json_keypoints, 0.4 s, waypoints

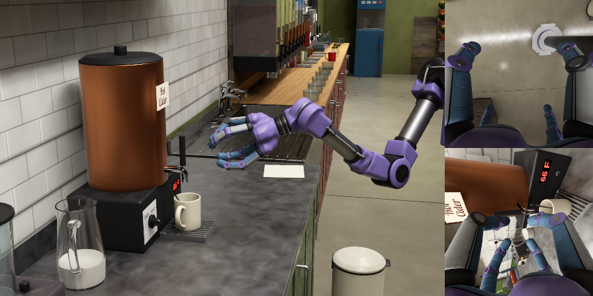R 840 -310 1164, 82 -43 -37, 8 73 -68, 60, tips 0 -40 179, 39 0 178, 0 40 179, -40 0 179. L 329 364 1341, 0 0 -100, 0 -100 0, 195, tips 0 110 179, 110 0 179, 0 -110 179, -110 0 179. Camera 1518 1080 1603, -43 -86 -27, -89 45 -2
{"right": {"points": [741.1, -258.0, 1208.1, 836.7, -339.0, 1190.9, 843.2, -280.4, 1136.8], "thumb": [0.0, -39.8, 178.8], "index": [39.1, -0.3, 178.5], "middle": [-0.4, 39.9, 178.5], "ring": [-40.2, 0.5, 178.8]}, "left": {"points": [328.7, 364.0, 1461.3, 328.7, 256.1, 1341.5, 328.7, 471.5, 1341.2], "thumb": [0.0, 109.8, 178.8], "index": [109.9, 0.0, 178.8], "middle": [0.0, -109.9, 178.8], "ring": [-109.9, 0.0, 178.8]}}

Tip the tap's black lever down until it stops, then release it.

{"right": {"points": [688.8, -267.8, 1228.4, 801.1, -320.5, 1203.2, 788.7, -260.7, 1150.9], "index": [39.5, -0.4, 178.6], "middle": [-0.5, 40.0, 178.5], "ring": [-40.7, 0.4, 178.3]}, "left": {"points": [328.6, 363.5, 1461.4, 328.6, 255.9, 1341.4, 328.6, 471.3, 1341.5]}}
